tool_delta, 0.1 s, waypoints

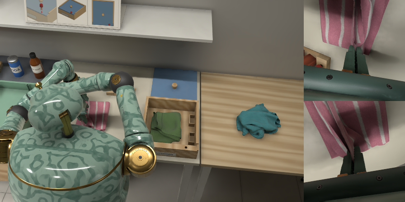R -303 1169 856, 29 96 -3, 95 -29 -11, 2. L -314 1159 984, 34 94 -5, -93 34 10, 2. Base. Camera 1213, 1 77 64, 100 -2 0

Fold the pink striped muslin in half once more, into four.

R501504496501500499498 L499500499501499500498 B501499500
